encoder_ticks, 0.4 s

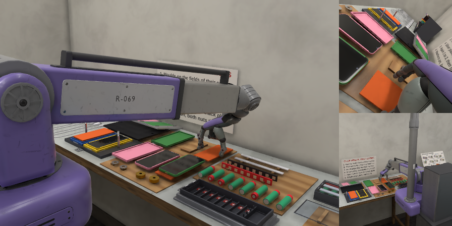R joints 5 82 214 38 -86 -99, 720 56 832, 0 1 -100, 0 100 1, 72, tips 15 4 122, 24 91 122, 7 91 123, -9 32 78, -18 32 70. Torso joints 633. Base. Camera -128 -519 1237, 71 65 -27, 68 -73 2
2103,2977,214,2476,1068,924,72,15,4,122,24,91,122,7,91,123,-9,32,78,-18,32,70,633,0,0,2048

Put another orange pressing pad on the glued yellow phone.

2107,2965,212,2479,1085,921,72,15,4,122,24,91,123,7,92,123,-9,31,77,-17,32,70,633,0,0,2048
